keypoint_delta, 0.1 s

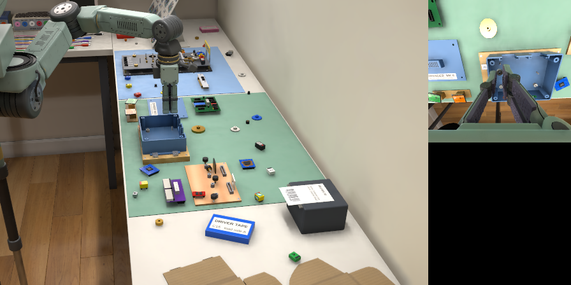R -123 693 1499, 1 100 0, 13 0 -99, 11. Base. Camera 1578, 1 48 88, 100 -2 0

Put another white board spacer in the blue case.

R501510501499500494497500502 B500500500
